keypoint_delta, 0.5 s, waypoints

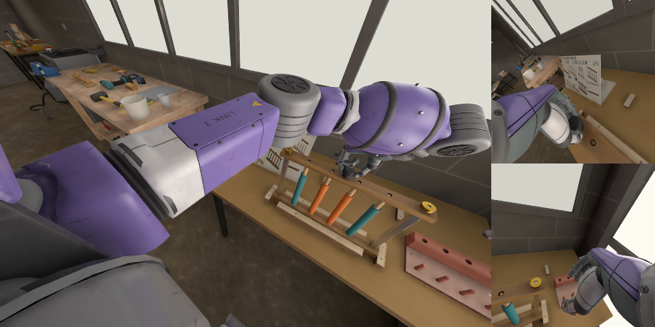R 468 290 127, -7 95 29, 97 0 23, 44, tips 15 17 124, 24 76 125, 6 76 126, -10 40 66. L 307 348 333, 0 100 0, 53 0 -85, 25, tips 15 -27 124, 23 -67 125, 6 -68 124, -10 -40 64. Base. Head 37 44. Camera 667, 0 70 72, 100 0 0

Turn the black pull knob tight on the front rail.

R499500501497501498505501500t500500500i500500500m500500500r500501499 L499501502464499510536499487t501483495i499508498m500508497r500499494
